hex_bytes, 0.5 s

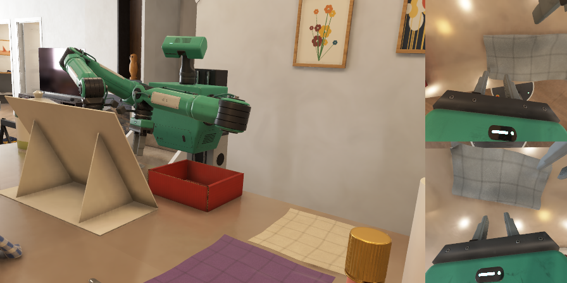R -405 292 1236, 1 100 7, 91 2 -42, 36. L -257 309 1256, -9 99 -14, -56 6 83, 36. Base. Camera 1286, 1 20 98, 100 -6 0

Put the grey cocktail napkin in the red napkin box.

772A2F839781899BB4AC37FD82C8337977A15A7ACE800800800
